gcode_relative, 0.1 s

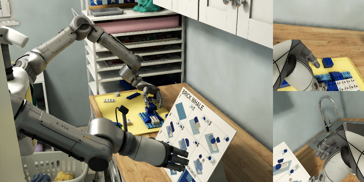R 535 -514 245, 67 47 -57, 57 -82 0, 49, tips 13 18 134, 25 83 135, 7 84 136, -11 84 131. L 707 237 61, -6 -71 -70, -99 -4 13, 24, tips 14 -23 133, 16 -80 136, 7 -47 80, -11 -43 71. Base. Camera 220 -1363 796, 22 90 -36, 97 -25 -4

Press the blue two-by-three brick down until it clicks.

T1 G91 G1 X0.0 Y0.0 Z0.0 A0.0 B0.0 C0.0 S49.3
T2 G91 G1 X-0.2 Y-0.2 Z-1.1 A0.0 B0.0 C0.0 S25.9
